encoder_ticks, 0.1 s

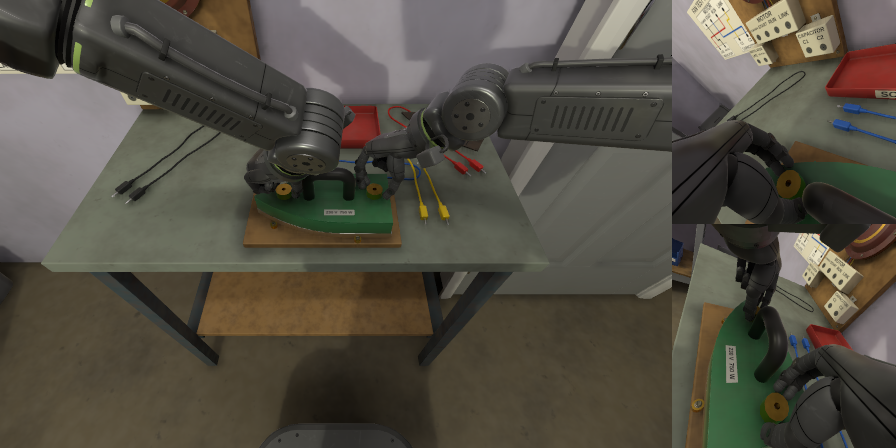R joints 109 43 -114 108 102 -38 13, 498 -68 76, -13 10 -99, 64 77 0, 31, tips 12 17 104, 20 61 106, 5 61 105, -8 34 55, -18 33 50. L joints 127 12 -130 112 86 -77 153, 497 84 76, 15 -10 -98, -52 -85 0, 31, tips 13 -18 104, 20 -61 105, 5 -61 105, -8 -34 55, -18 -33 50. Torso joints 590. Base. Head 0 52. Camera 129 -3 453, 61 0 -79, 0 -100 0
3290,2539,749,3282,3204,1618,2195,31,12,17,104,20,61,106,5,61,105,-8,34,55,-18,33,50,3488,2186,565,3321,3030,1172,3793,31,13,-18,104,20,-61,105,5,-61,105,-8,-34,55,-18,-33,50,590,0,0,2048,2048,2640

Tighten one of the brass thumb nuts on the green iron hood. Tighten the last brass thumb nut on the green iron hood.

3264,2542,768,3267,3238,1610,2121,31,12,17,105,20,61,106,5,62,105,-8,34,55,-18,34,49,3480,2167,561,3305,3052,1159,3821,31,13,-18,104,20,-62,105,5,-61,105,-8,-34,55,-18,-33,49,590,0,0,2048,2046,2639
